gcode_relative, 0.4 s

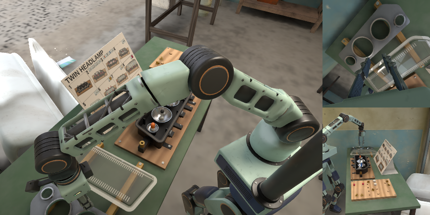R 190 607 102, 0 -1 -100, 99 12 0, 44. Base. Camera -92 542 765, 56 -37 -74, -49 -87 6

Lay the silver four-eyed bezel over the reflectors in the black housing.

G91 G1 X-3.1 Y39.9 Z-16.3 A0.1 B0.1 C15.8 S43.5
M100 (base) -0.2 0.3 0.0
